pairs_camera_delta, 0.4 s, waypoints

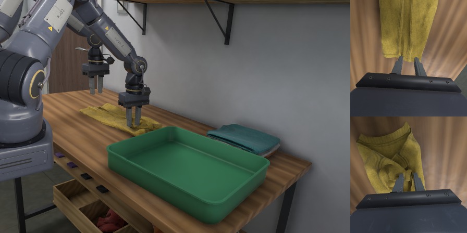R -163 24 1073, -8 95 30, -75 14 -64, 26. L -349 -114 1226, -8 95 30, -61 20 -77, 30. Base. Camera 392, 8 -95 -30

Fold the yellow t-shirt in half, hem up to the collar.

R: position x=+0 y=+0 z=-1 rotation rx=+0.3 ry=+0.1 rz=-0.2 grip=-1 | L: position x=+0 y=+0 z=+0 | base forward=+0 left=+0 turn_left=+0.0
